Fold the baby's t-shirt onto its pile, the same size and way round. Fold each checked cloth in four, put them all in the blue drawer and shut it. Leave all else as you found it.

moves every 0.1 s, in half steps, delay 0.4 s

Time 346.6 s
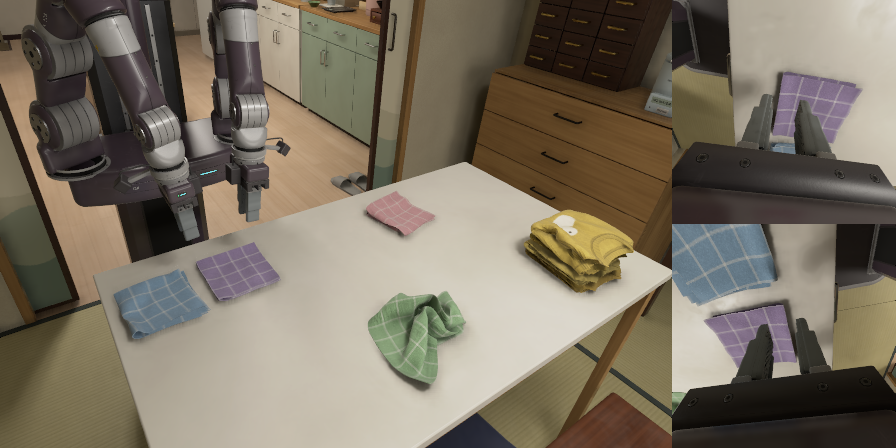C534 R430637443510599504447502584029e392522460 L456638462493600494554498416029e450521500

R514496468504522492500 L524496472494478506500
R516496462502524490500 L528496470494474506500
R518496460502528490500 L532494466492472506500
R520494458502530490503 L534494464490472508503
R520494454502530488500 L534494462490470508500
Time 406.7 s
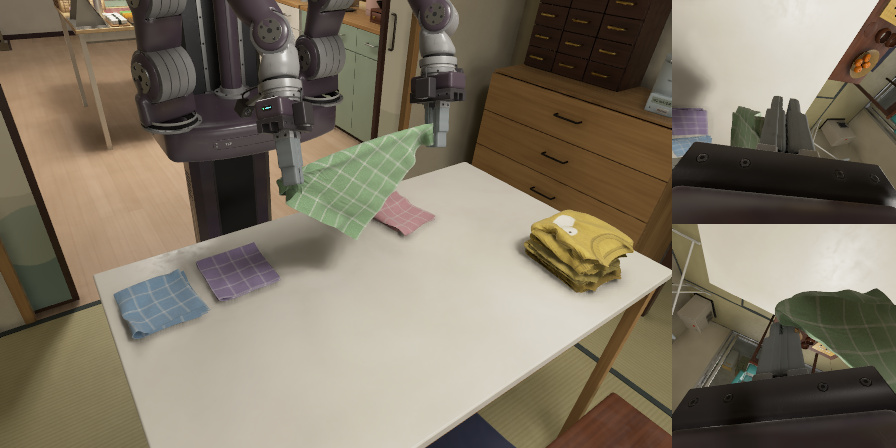C534 R486590414516586451543538582002e434497475 L550590454504591458564466431006e512497520

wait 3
R500498504 L496498500
R504496506 L492496496
R510494512502498500500 L486496492498502498500
R516494516502496500500 L482496490498506498500
R520494520 L476496486500506500500
R524492524502496498500 L472494482500506500500
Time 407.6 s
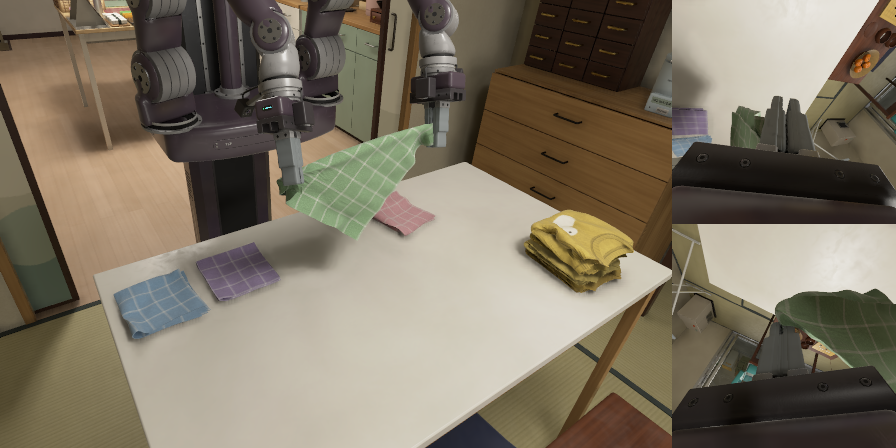C534 R486590414516586451543538582002e434497475 L550590454504591458564466431006e512497520

R526492526502494498500 L470494482500508500500
R526492528502494498500 L470492480500510500500
R528490528502496498500 L468494478500508500500
R528490528502496498500 L468494478500508498500
R528490528502494500500 L470494480500508498500
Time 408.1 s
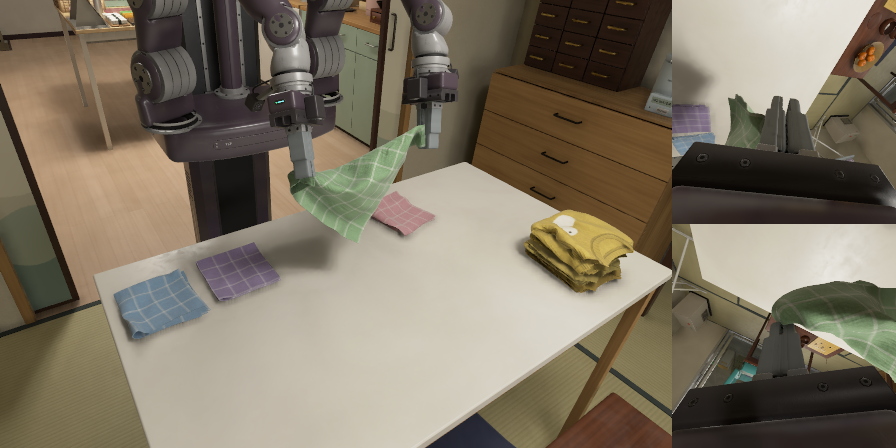C534 R491589418518586453541537583002e435497477 L545589451503591458561465429006e510496520

R524492526502494500500 L472494482500508500500
R522494522 L476494486500506500500
R518494518500496498500 L480494488500506500500
R512494514 L484496492
R506496510 L488498494
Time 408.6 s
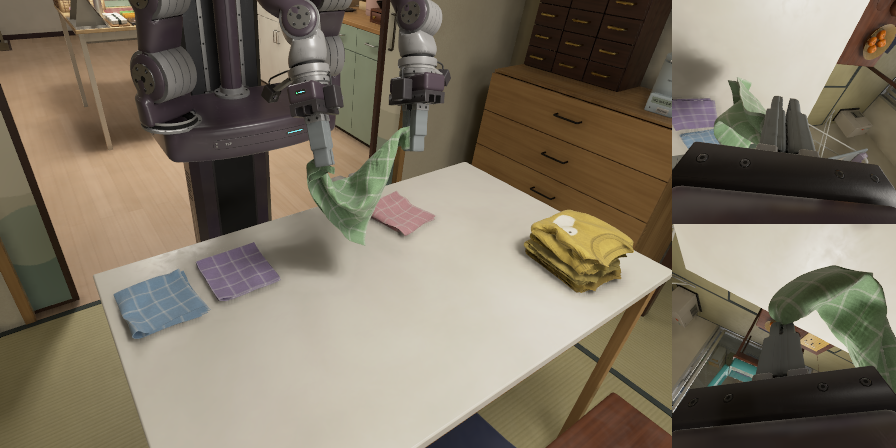C534 R500586426521587455536536586002e438497479 L536588444500591459554465424006e507497517

R502496504502500500500 L494498498498502500500
hold
hold
hold
hold
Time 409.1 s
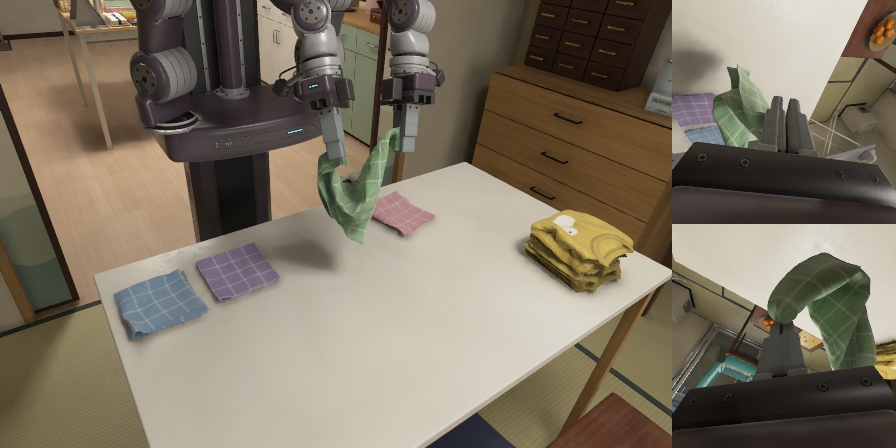C534 R504585430522587456535535587002e439497480 L532587442499591459552465422006e506497516

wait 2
R502500500 L502500504502498500500
R506502498500502498500 L508500506
R514504494502504496500 L514502510500496500500
R520506488504506494500 L522506514500492498500
R526508484504508494500 L530508518502490498500
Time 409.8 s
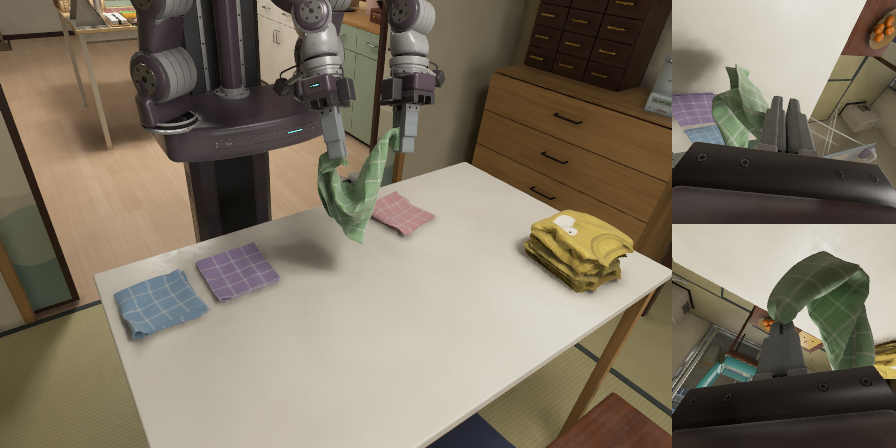C534 R504585429522587456535535587002e439497480 L533587442498591458551465422006e506497516

R532510482504510492500 L536510522504488500500
R538512480504510490500 L540512526504488500500
R540514478504512488500 L546512528504486498500
R542514474504514488500 L550514531504484498500
R546514472506514488500 L552514533504482498500
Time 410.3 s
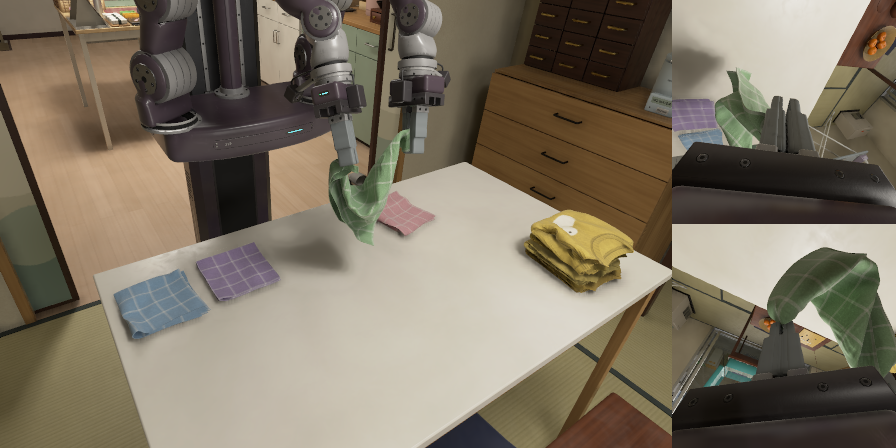C534 R510587426523588458541531586002e443499477 L539589445502592460557466425006e508497516

R550516473506514486500 L554516535504482498500
R550516471504516486500 L554516535504482498500
R550514471502516486500 L554514535504482500500
R550516471502516486500 L554514535504482500500
R550516471502516486500 L554516535504482498500
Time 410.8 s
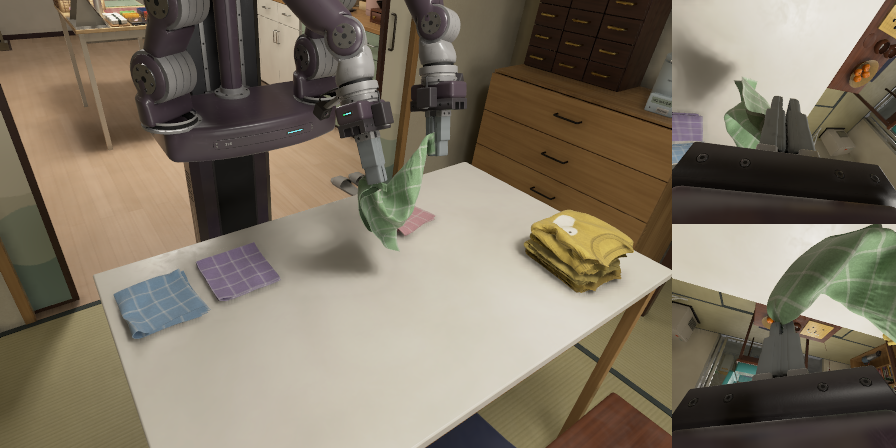C534 R523593418527587459555521581002e455508470 L554594454508593464568469434006e514499516

R548514470502516486500 L552514533504482498500
R544512472502514486500 L548514532506484500500
R542512474502514486500 L546512530504486500500
R538510476500514488500 L540512526504486498500
R532508480500512488500 L536510522504486498500
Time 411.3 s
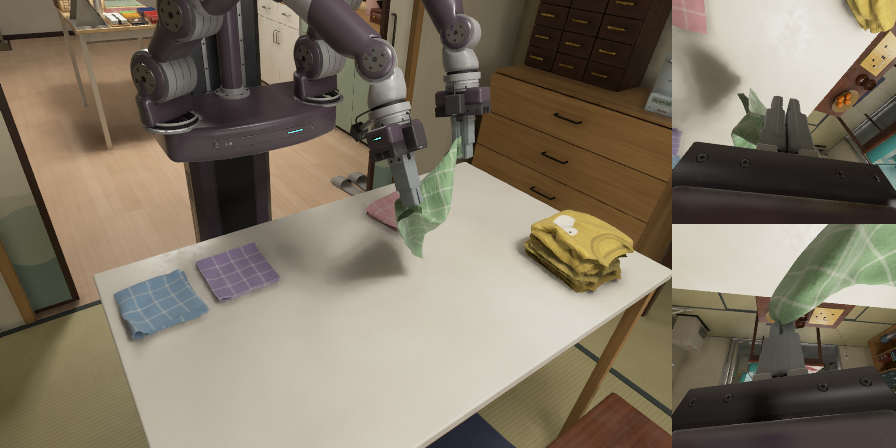C534 R536597410530585457568512572002e463516465 L568598461513594469577471444006e520501516

R526508484500510490500 L530508520502490500500
R520506486500508492500 L522504516502492500500
R514502490 L514502512502494500500
R508500494500504496500 L508500506
L502498504500498498500
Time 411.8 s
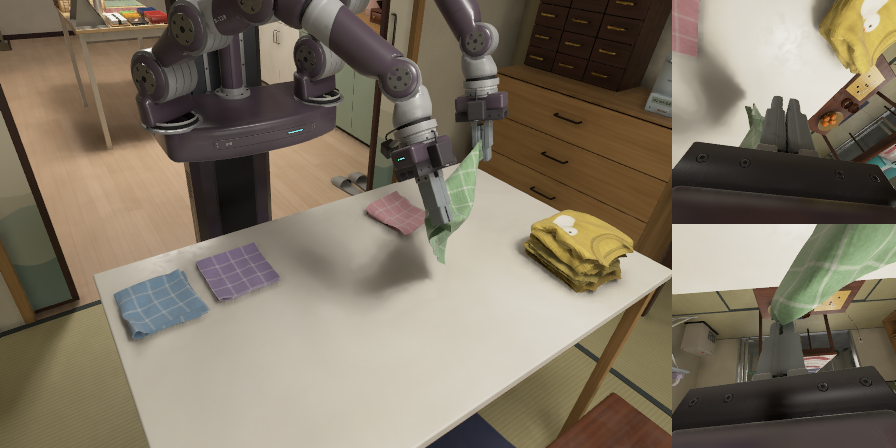C534 R548601404534582455577503563002e471526461 L581602468517595475584473453006e527504516

R498498500 L498498502
hold
hold
hold
hold
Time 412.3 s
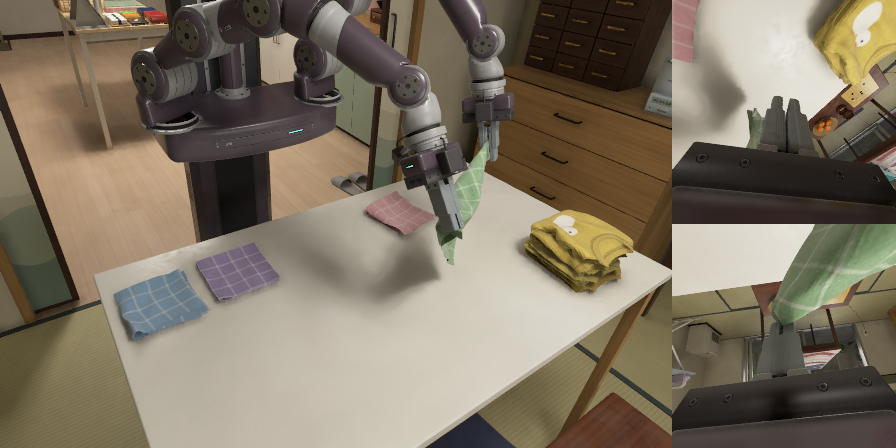C534 R551602401535581453580501560002e473531460 L584603470518595476586473456006e530506516

hold
hold
hold
hold
hold
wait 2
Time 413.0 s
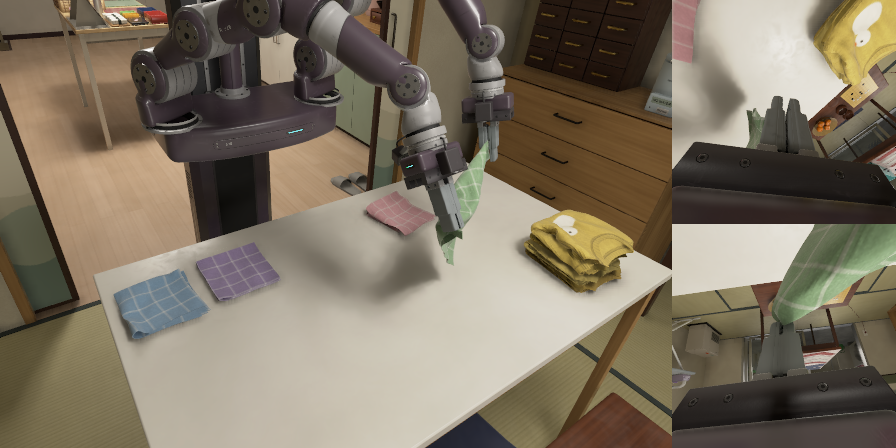C534 R551602401535581453580501560002e473531460 L584603470518595476586473456006e530506516

R500504500 L498504502500498500500
R504510498500502500500 L498512502500496500500
R506520498 L500520500502496500500
R508528498500504500500 L500526500502494500500
R508530498 L498530502502494498500
R504530498500504498500 L496530502500494498500
R496528500500504498500 L492528502500494500500
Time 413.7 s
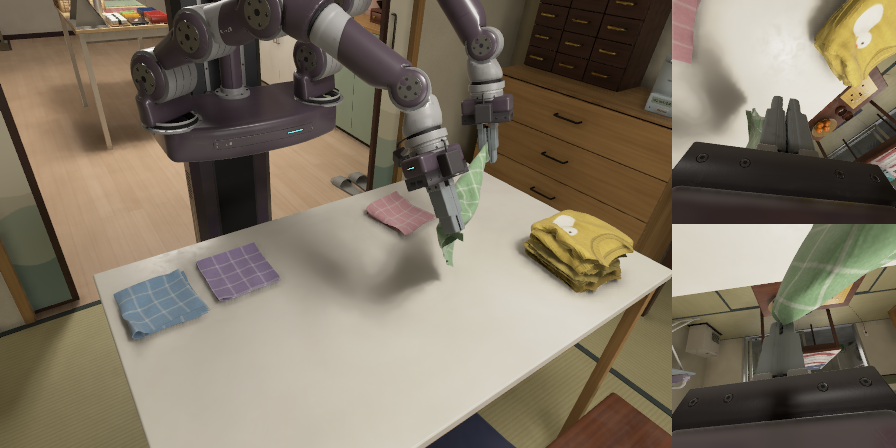C534 R552603401534581453580501560002e474533459 L584605471518596476586473457006e530506516

R492526502500504500500 L486526504502496500500
R486526504500504500500 L478524506502498498500
R482526504500504500500 L470526508500496498500
R480526504500506500500 L466526508
R478528504500506500500 L464526508502496500500
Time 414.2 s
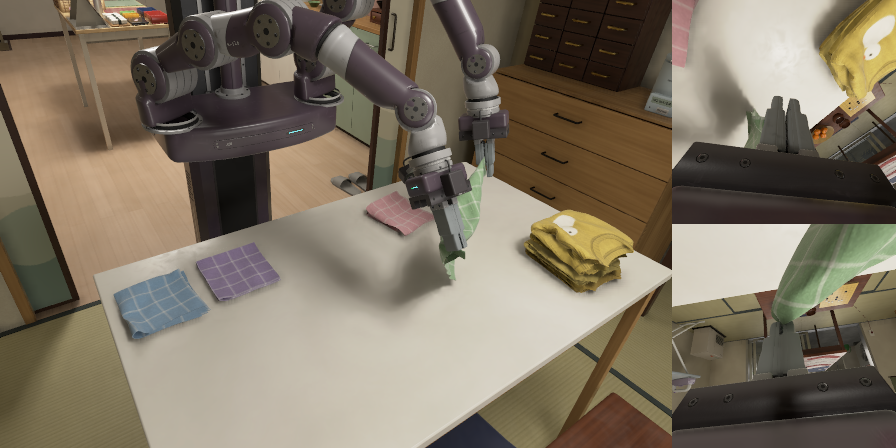C534 R554611400533581452582500557002e477539458 L584613471519596479589474462006e533510513

R476528504500508498500 L462526508502496500500
R472528504502510498500 L460530510502496500500
R466530506504512496500 L458530510502496500500
R464530508504516494500 L454530510502494500500
R460530510506518494500 L450530509
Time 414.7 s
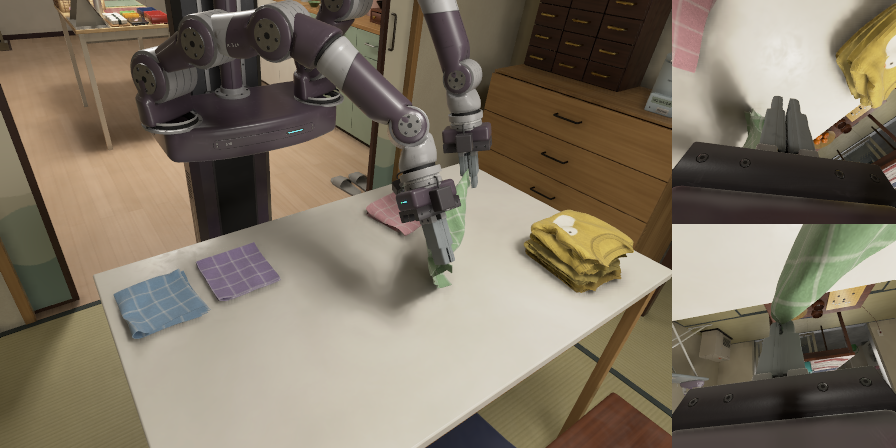C534 R550620401530582451584501554002e477541459 L577621472521596481589473464006e532511511

R458530510506518494500 L448530509500494502500
R458532510506520492500 L448530509502494502500
R458530508506520492500 L448530511502494502500
R458528508506518494500 L448530511502494502500
R462526508504518494500 L450530511502496502500
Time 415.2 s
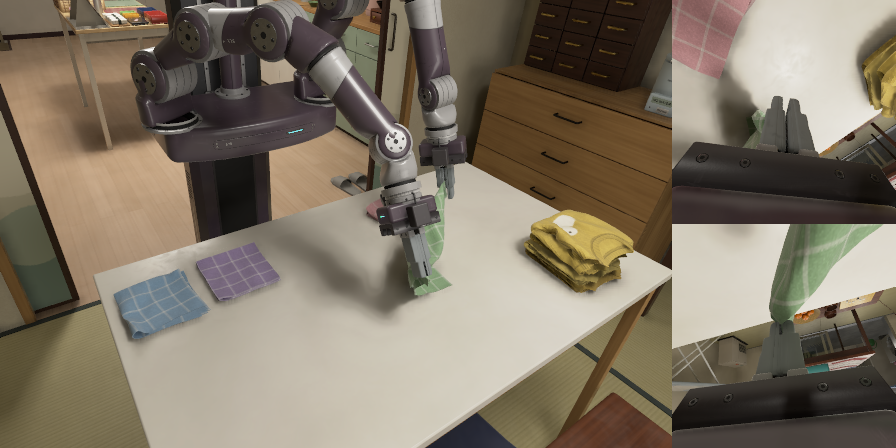C534 R541628403528582450590495542002e476540459 L566630475522596483591474467006e529513508

R464528508504518496500 L452530512502496500500
R464528508502516496500e498508502 L454528512504494500500e472526504
R464526508502516496500 L454528512504494502500
R462528508502518496500 L452532512504496502500
R460528508502518496500 L450532511504496502500
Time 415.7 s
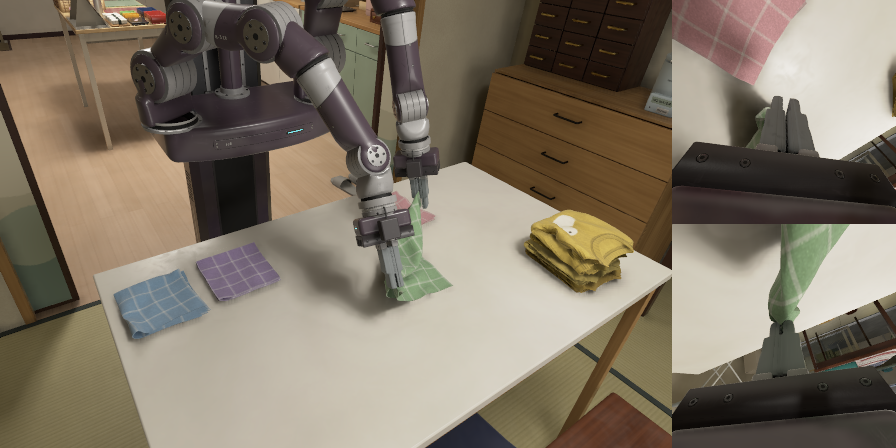C534 R531637405524583449596487526002e473541459 L553638478522597486592475471006e520521510

R460528510502516498500 L450528511502494502500
R462526510502516498500 L452528512502494502500
R466524508502516498500 L456528512504496502500e484520490
R468524506502516498500e500508500 L460524510504496502500e488514484
R468522506502514498500 L462522508502496502500e488514486
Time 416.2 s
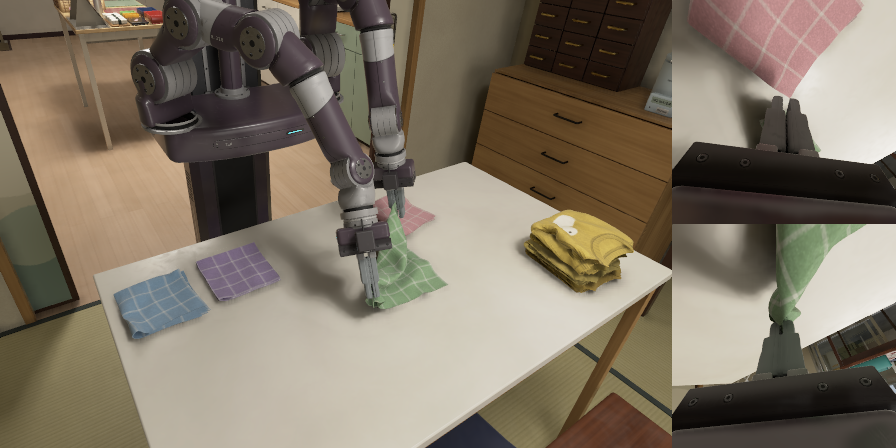C534 R521645407519583447598483510002e471544460 L541647481522597491594476475006e512529512

R474518506500510498500e498504500 L468520506502496502500e490512488
R478514506500508498500 L472516508e492510488
R484510506500506498500 L480510506502498500500
R490504504500504498500 L488506504
L494502502
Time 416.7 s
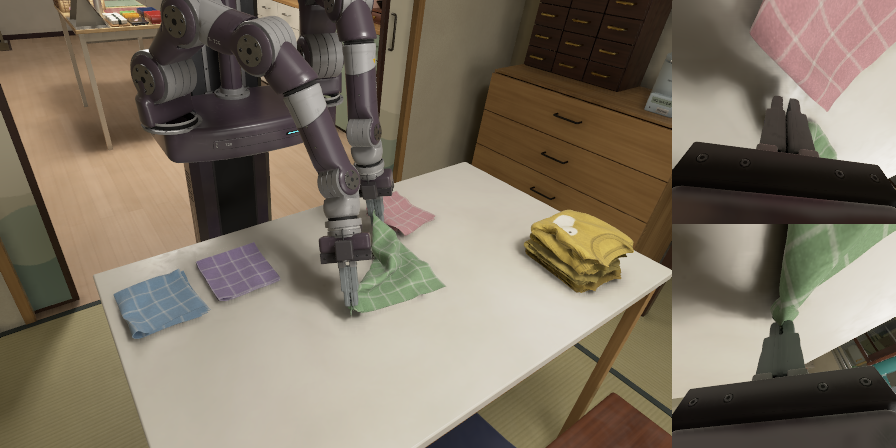C534 R512653409513583446598481494002e470548460 L529655483522597495595478479006e506535510

R496500500500502500500 L496498502500500502500
L498498500
hold
hold
hold
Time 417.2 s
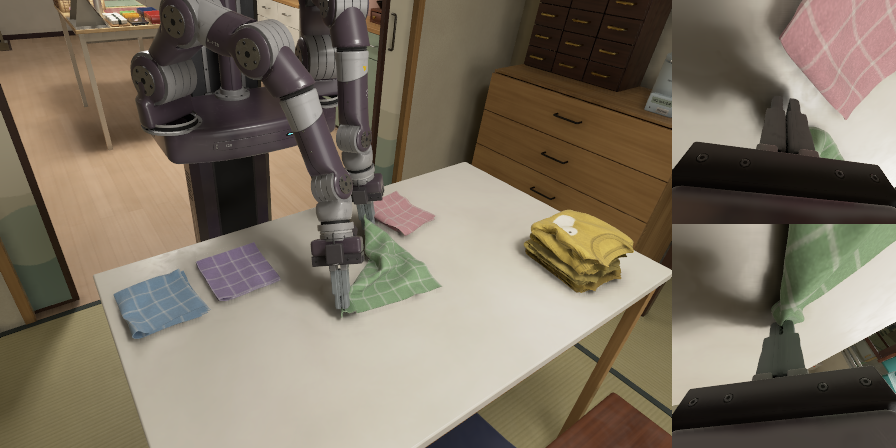C534 R509655410512583446597480491002e469549460 L526657484522598496595478480006e505536509

L498498504500500500503
L498496506500500502514
R500498502 L498496506500500504500
L500494506500500506503
L500484510502498506500
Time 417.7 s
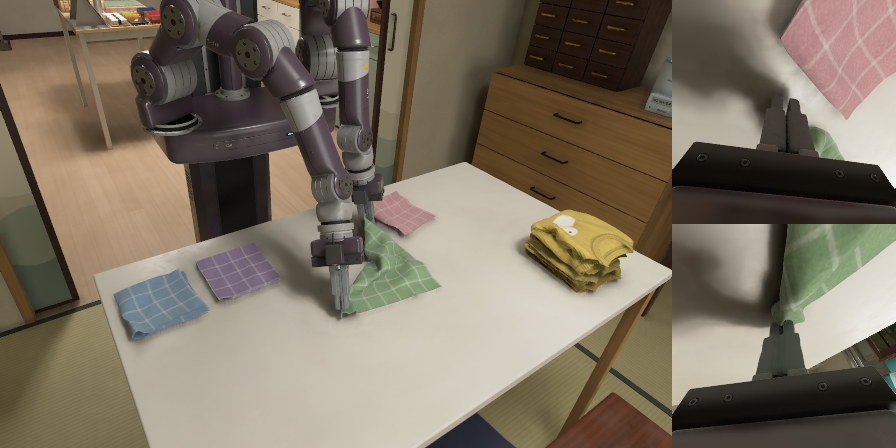C534 R509655410512583446597480490002e469549460 L526657484521598496596479480007e505536508

L500470510502498508500
L500456510502498510500
L500448510502496510503
L502452508502494508500
L502458506502492508500
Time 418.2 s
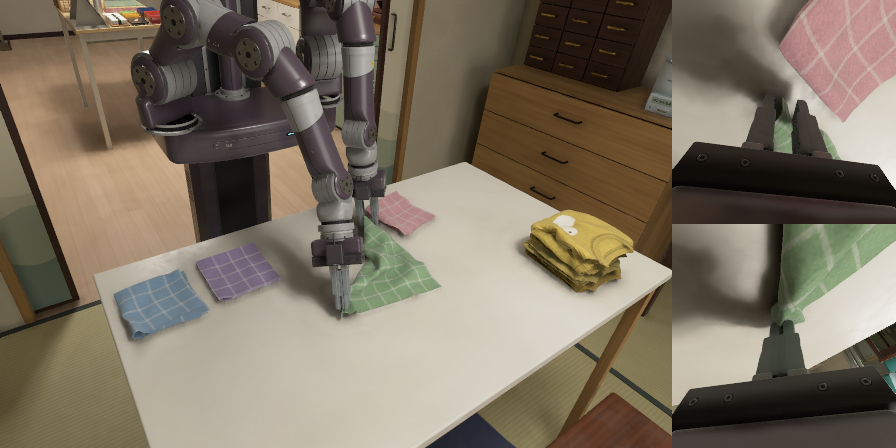C534 R509655410512583446597480490002e469549460 L526654486516599497597484480023e508533507

L502470502502490506500
L506480496502490504500
L510486488500486502500
L514486482498482502500
L518486474498478502500
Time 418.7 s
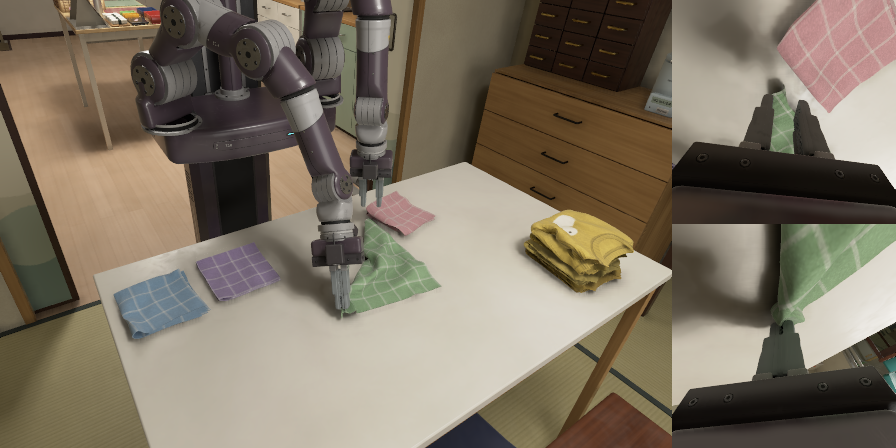C534 R509655410512583446597480490002e469549460 L527642488508600499599492485026e514518503

L524486468496476502500
L528486462496472500500
L530486458496470500500
L532486452494468500500
L533488450494468500500
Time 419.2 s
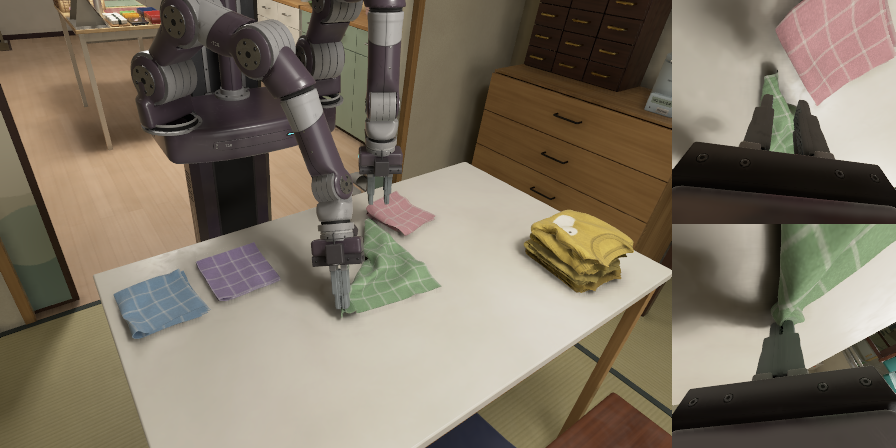C534 R509655410512583446597480490002e469549460 L530638483505600500600495502026e519514498

L535488450494466500500
L537488446494464500500
L539490446494464498500
L539490444494464498500
L537490444492464498500
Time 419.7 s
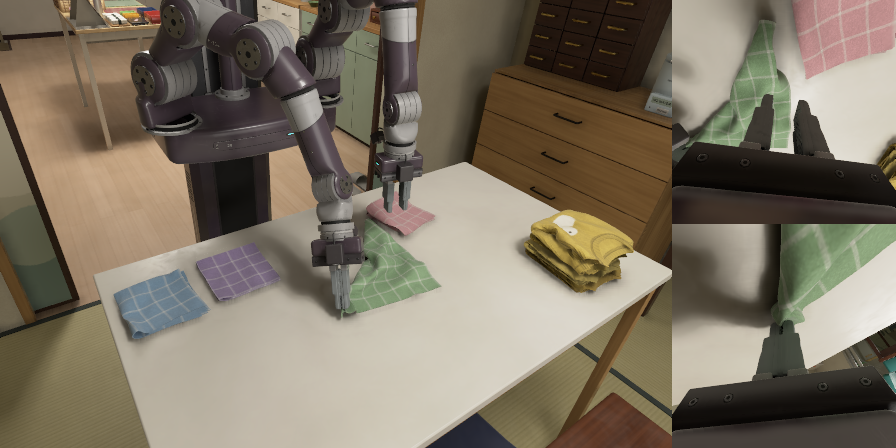C534 R509655410512583446597480490002e469549460 L540635469505600496594497534026e522514495

L537490448494466496500
L537490448494468496500
L535492450494468496500
L530494454496470496500
L528494456496472496500
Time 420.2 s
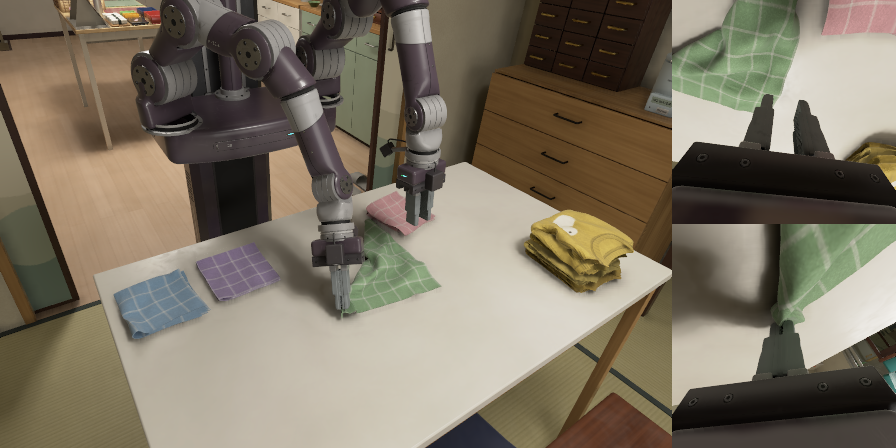C534 R509655410512583446597480490002e469549460 L551633454508600494577498564026e525519491

L526494462496476496500
L522494468496480498500
L518494472496482498500
L516496478498486498500
L510496484498490498500
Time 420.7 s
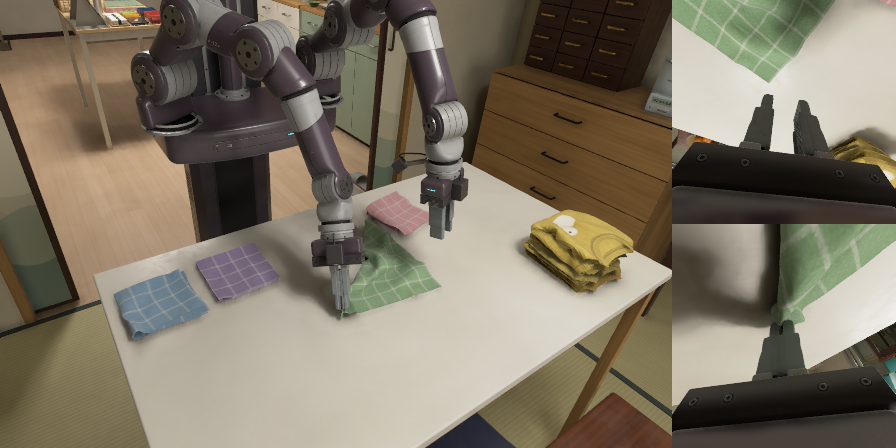C534 R509655410512583446597480490002e469549460 L559632442512599493558498582026e526524487

L504498490498494498500
hold
hold
L498498502
hold
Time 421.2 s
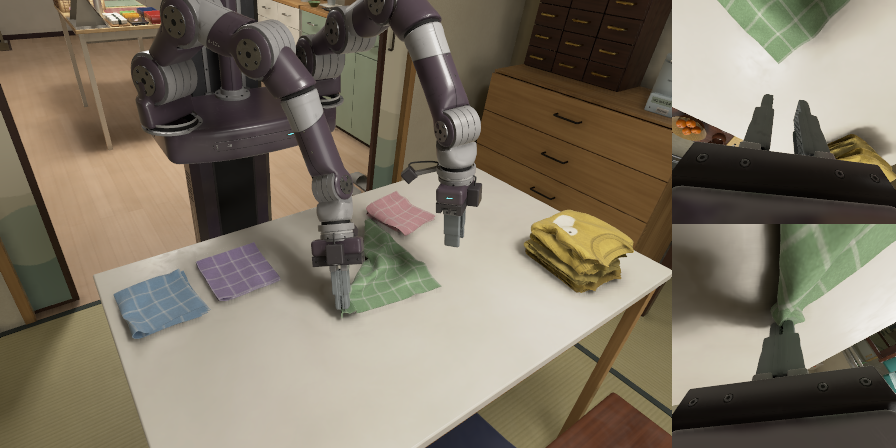C534 R509655410512583446597480490002e469549460 L563631435514599493546499589026e528529484

L498500502
L494510502500498500500
L488526502502494502500
L482546502502492506500
L476560500502492506500
L474570500502490506500
L474570502502488508500
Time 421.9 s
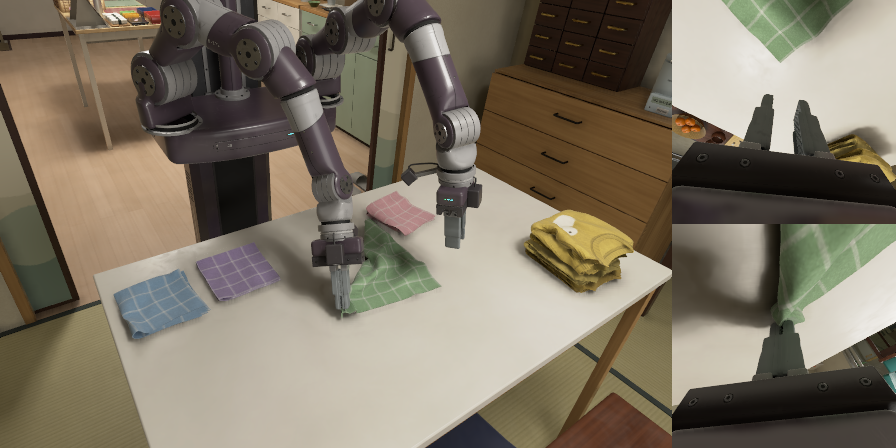C534 R509655410512583446597480490002e469549460 L563632435515599493545500589026e528530484

L478560504502490508500
L484546502500492504500
L492532502500494502500
L496520502500496502500
L498514502500496502500
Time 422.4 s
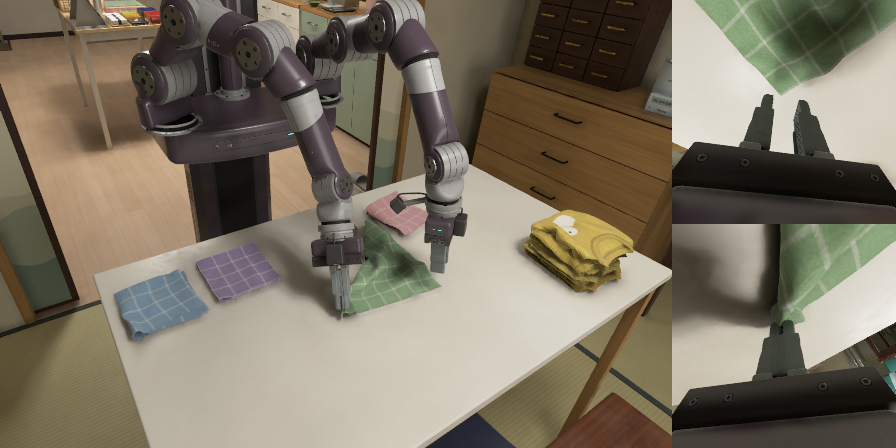C534 R509655410512583446597480490002e469549460 L557649435509600497537499593026e529541478

L498512500
L498508500500498502500
L498504500
hold
hold
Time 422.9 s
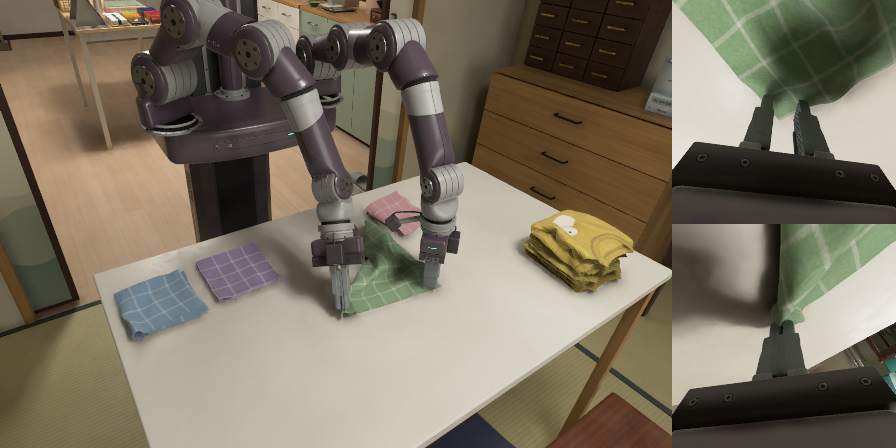C534 R509655410512583446597480490002e469549460 L556658435506600499531499595026e530548476

L500502502500500500495
hold
hold
hold
hold
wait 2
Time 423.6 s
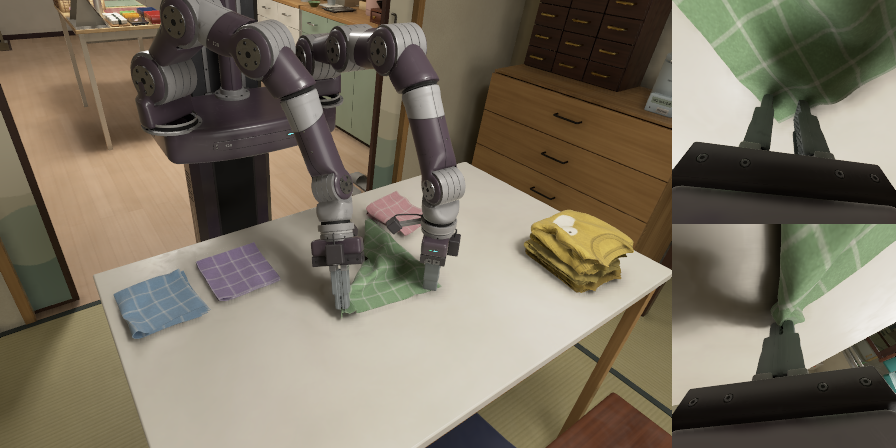C534 R509655410512583446597480490002e469549460 L556659435505600499530500595026e530550476

hold
L498502502500500498497
L498502502500500498497
L498502502500500500500
hold
hold
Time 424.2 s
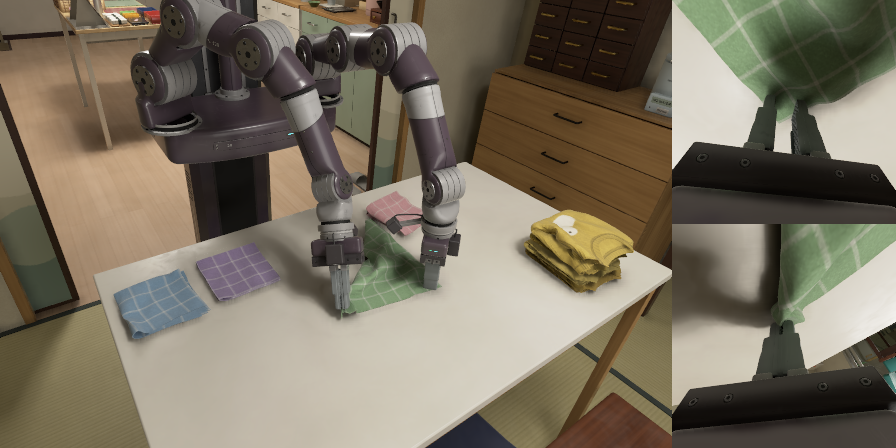C534 R509655410512583446597480490002e469549460 L556659435505600499530500595019e530550476

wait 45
L498502502500500500495
hold
hold
hold
L498502502500500500496
hold
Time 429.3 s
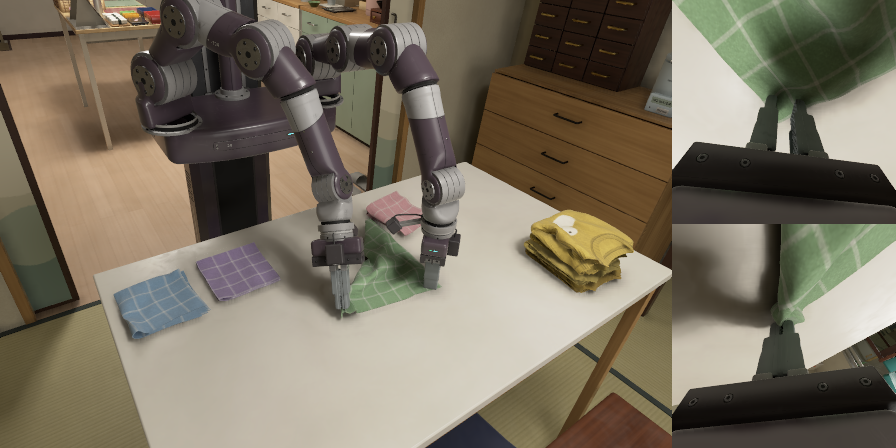C534 R509655410512583446597480490002e469549460 L556659435505600499530500595019e530550476

hold
hold
L498502502500500498497
L498502502500500498506
L498502502500500500500
hold
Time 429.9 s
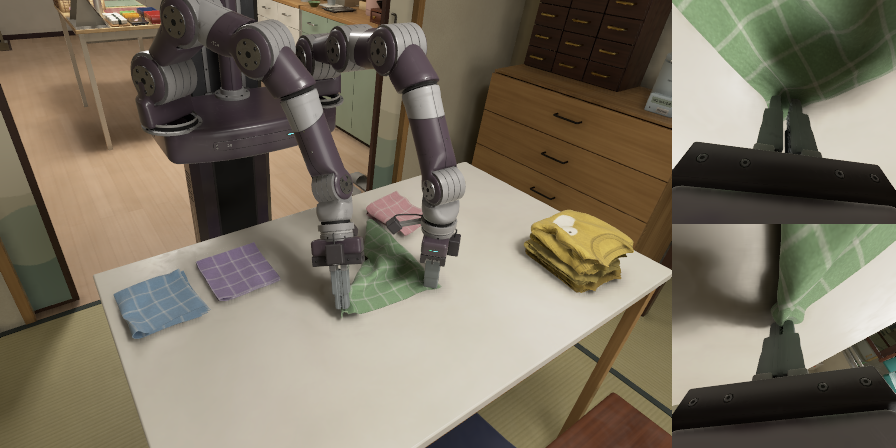C534 R509655410512583446597480490002e469549460 L556659435505600499530500595010e530550476

L498502502500500500497
hold
L498502502500500500507
hold
hold
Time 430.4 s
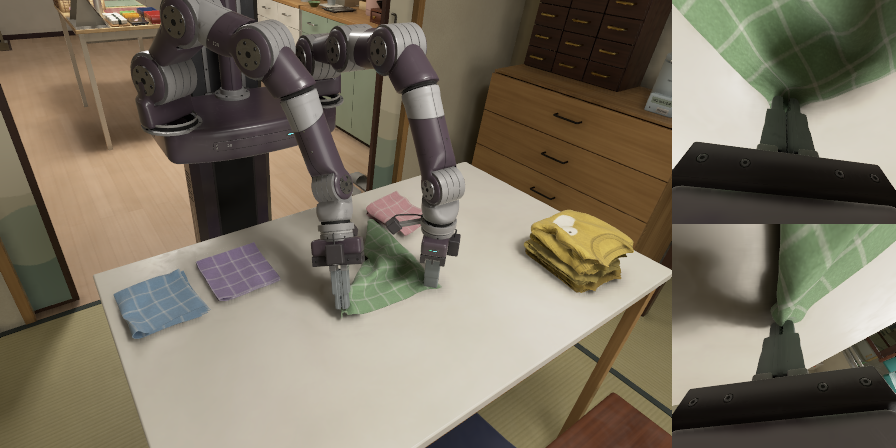C534 R509655410512583446597480490002e469549460 L556659435505600499530500595006e530550476

L500502504500500500497
hold
hold
L498502502500500498507
hold
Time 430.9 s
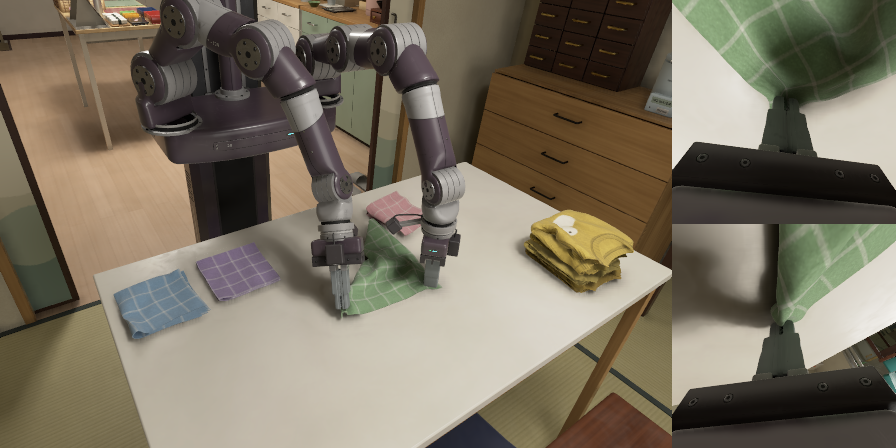C534 R509655410512583446597480490002e469549460 L555659435505600499530500595004e530550476

L498502502500500500495
hold
hold
hold
hold
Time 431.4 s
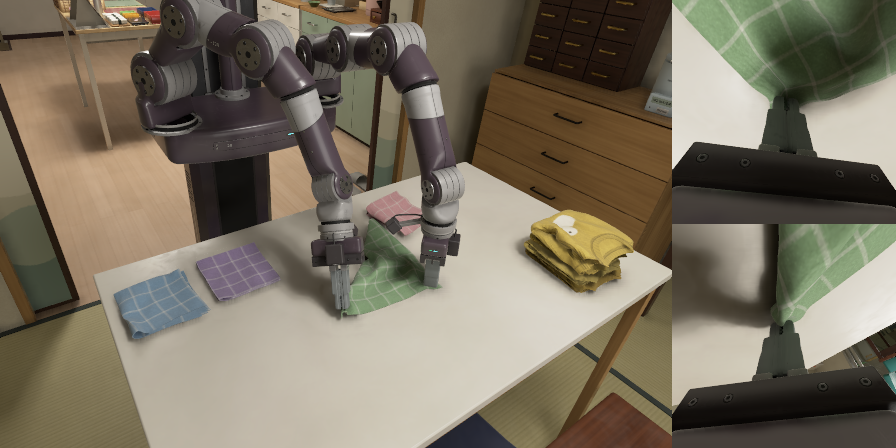C534 R509655410512583446597480490002e469549460 L556659435505600499530500595004e530550476

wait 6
L498500502
L498496502
L498490502
L498484502500500500511
L498480502
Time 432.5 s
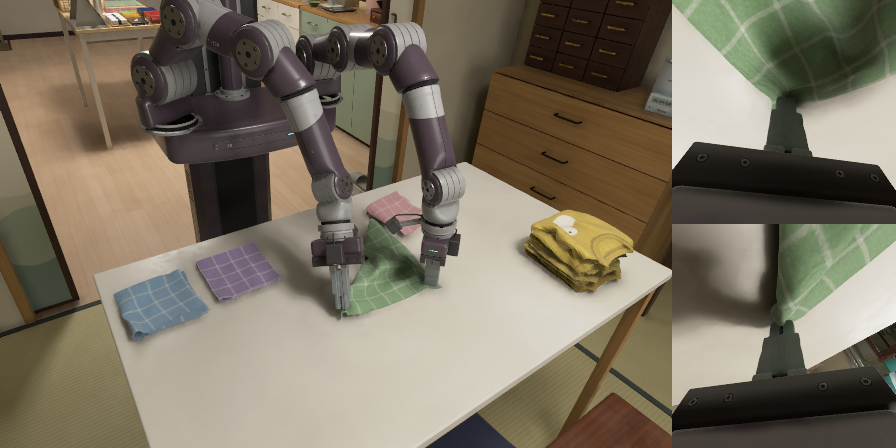C534 R509655410512583446597480490002e469549460 L556659435505600498530500595000e530550476

L496480502500500500525
L492482502
L490482502500500498511
L492486504
L494488502
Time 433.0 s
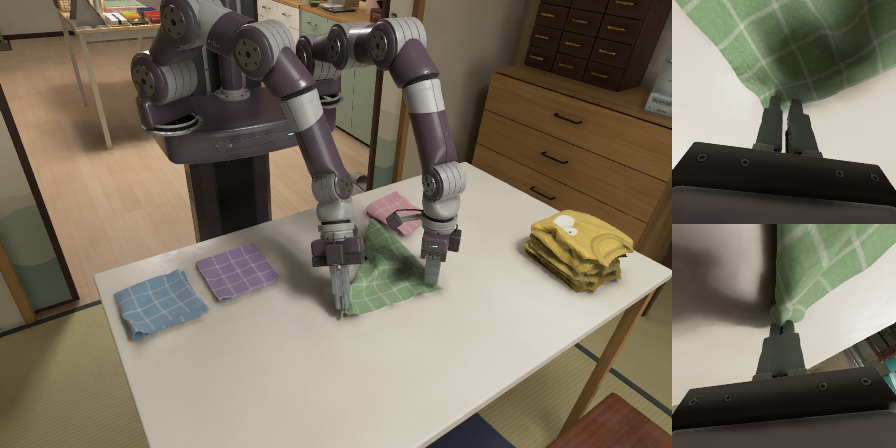C534 R509655410512583446597480490002e469549460 L555656435505600499530500595025e530547476

hold
hold
hold
hold
L498498500500504500500
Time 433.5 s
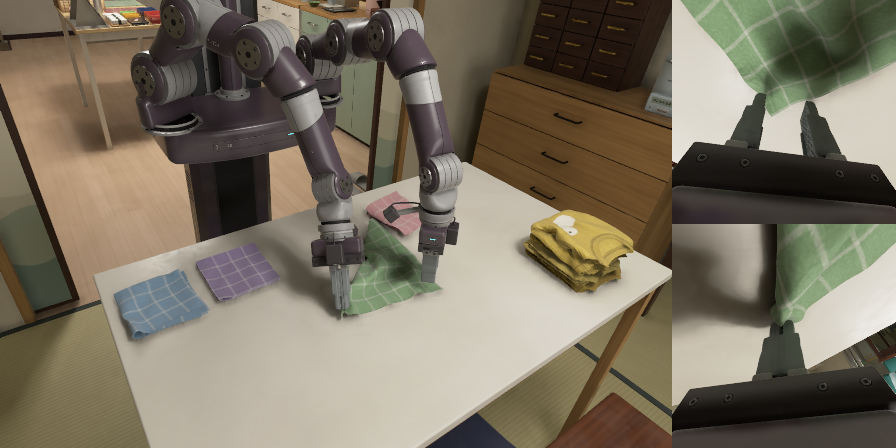C534 R509655410512583446597480490002e469549460 L554652436506600498530500595042e528543477

L498498500500508500500
L498500498500512500500
L498500496500516500500
L498500496500522500500
L498498494500528500500
L498500494500530500500
L496500492500532500497
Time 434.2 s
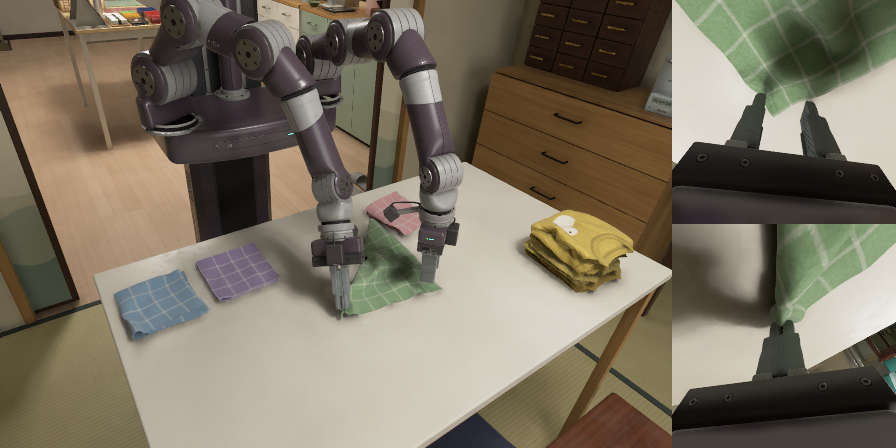C534 R509655410512583446597480490002e469549460 L554653435505600498535500594042e528544477

L496500492500534500500
L498502492500534500500
L498502492500534498500
L498502494500532498500
L496502494500530500500
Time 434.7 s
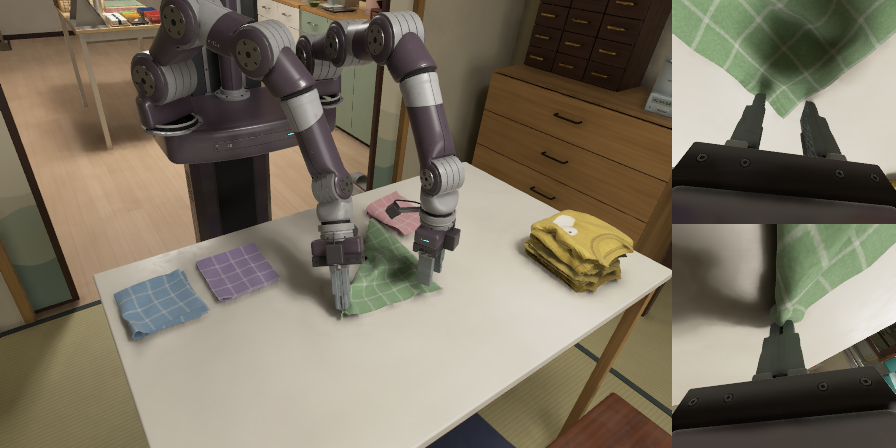C534 R509655410512583446597480490002e469549460 L553653433504600497558500581041e529545476

L498502494500528500500
L498502494500524500500
L498502496500518500500
L498504498500514500500
L498504500500508500500
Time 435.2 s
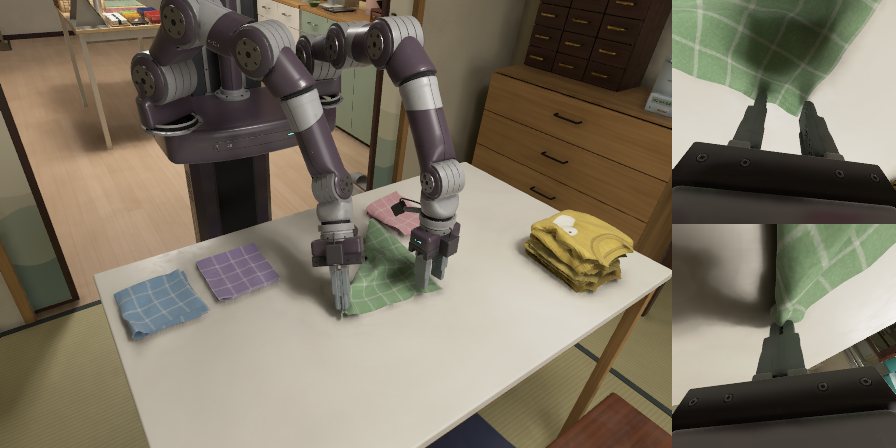C534 R509655410512583446597480490002e469549460 L553654431503600496581499559039e528547476

L498506502500504500500
L498508502
L498512500
L498512500
L498510502
